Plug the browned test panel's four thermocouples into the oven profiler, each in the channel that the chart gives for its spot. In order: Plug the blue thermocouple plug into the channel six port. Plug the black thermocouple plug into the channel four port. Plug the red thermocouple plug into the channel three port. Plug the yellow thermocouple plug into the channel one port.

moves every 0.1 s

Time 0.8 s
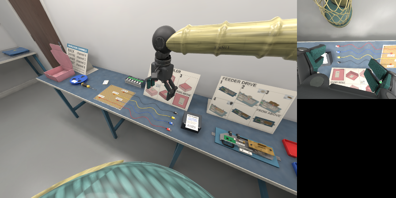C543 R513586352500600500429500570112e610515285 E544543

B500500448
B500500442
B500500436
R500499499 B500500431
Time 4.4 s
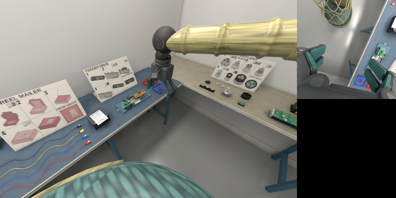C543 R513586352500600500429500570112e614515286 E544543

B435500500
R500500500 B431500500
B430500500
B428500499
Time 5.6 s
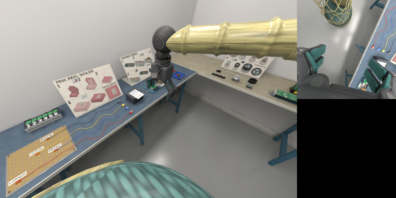C543 R513586352500600500429500570112e614515286 E544543

B454500499
B460500499
B467500500
B474500500
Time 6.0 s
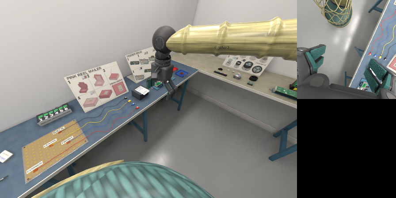C543 R513586352500600500429500570112e613515285 E544543

B482500500
B489500500
B496500501
B500500505
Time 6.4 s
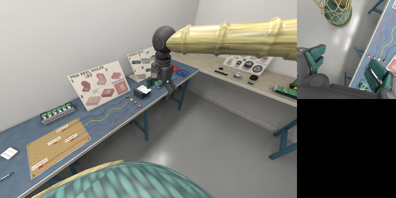C543 R513586352500600500429500570112e612515283 E544543

B501500511
B500500518
B500500525
B500500532
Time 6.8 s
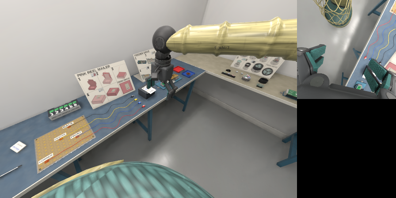C543 R513586352500600500429500570112e612515282 E544543

R499500501 B501500537
B501500543
R499500500 B500500549
B500500555
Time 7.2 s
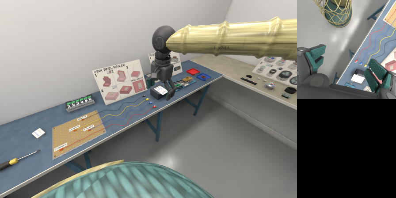C543 R513586352500600500429500570112e613515281 E544543

B500500560
B500500564
B500500569
R499500500 B500500572
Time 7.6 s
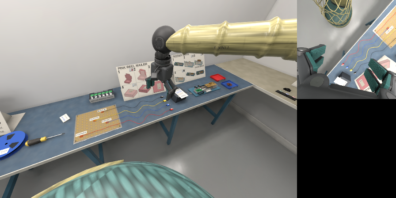C543 R513586352500600500429500570112e613515280 E544543

B500500576
R499500500 B500500579
B500500581
B500500582
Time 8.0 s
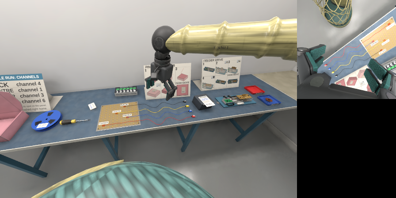C543 R513586352500600500429500570112e613515280 E544543

B500500584
B500500585
R499500500 B500500586
B500500586
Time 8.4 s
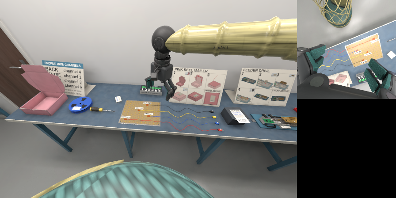C543 R513586352500600500429500570112e613515280 E544543

B500500585
B500500584
B500500582
B500500579
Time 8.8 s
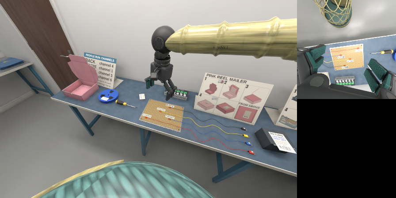C543 R513586352500600500429500570112e613515280 E544543

B500500576
B500500573
B500500570
B500500565
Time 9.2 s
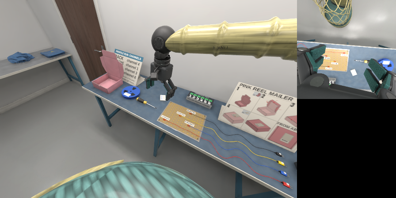C543 R513586352500600500429500570112e613515281 E544543

B500500560
R501499499 B500500556
B500500551
B500500544
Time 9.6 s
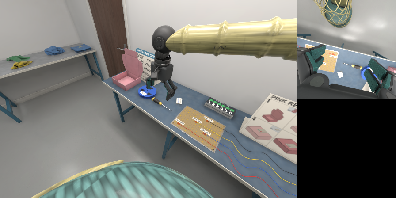C543 R513586352500600500429500570112e612515281 E544543

B500500538
B500500533
B500500527
R501500500 B500500520
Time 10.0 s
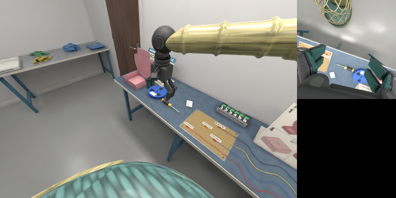C543 R513586352500600500429500570112e612515282 E544543

B500500512
B500500506
hold
hold
hold
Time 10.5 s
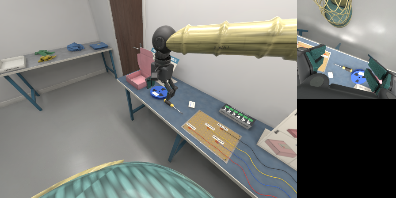C543 R513586352500600500429500570112e611515283 E544543

E490500
E467499
E436498
E403497
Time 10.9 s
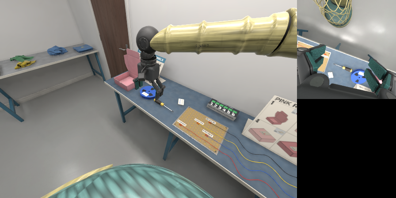C543 R493586353500600500418500558112e601515301 E535543

E375497
E357496
E350496
E356496
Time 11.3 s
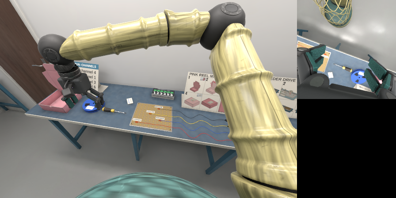C542 R424586327500600500400500501112e542516346 E500542

E372497
E398497
E433498
hold
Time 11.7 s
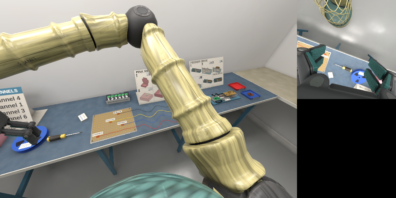C541 R389587288500600500408500460112e490516353 E476541

hold
hold
hold
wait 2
R501500501
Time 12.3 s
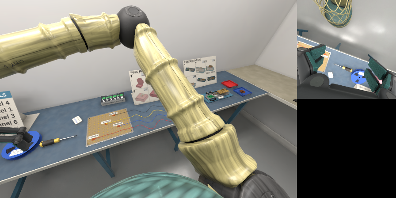C541 R388587285500600500409500458112e486516353 E475541

R507503507501502500500
R514507514502505501495
R522510521503507501500
R528512526504508501494
